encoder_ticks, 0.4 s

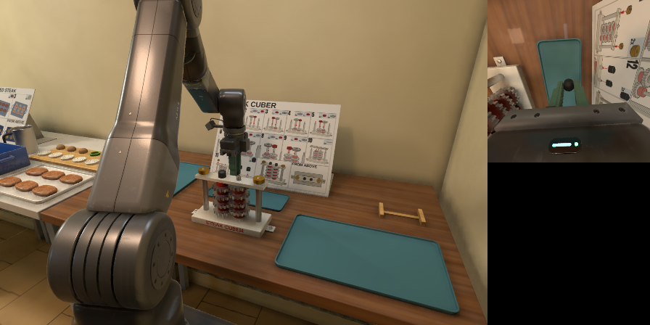R joints -17 47 74 0 58 106, 620 100 71, 1 0 -100, 100 1 1, 20. Torso joints 414. Base. Camera -153 -271 443, 85 37 -37, 40 -92 -1
1859,2581,2893,2049,2712,3255,20,414,0,0,2048

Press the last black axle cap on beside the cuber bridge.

1876,2448,2996,2049,2746,3238,10,414,0,0,2048
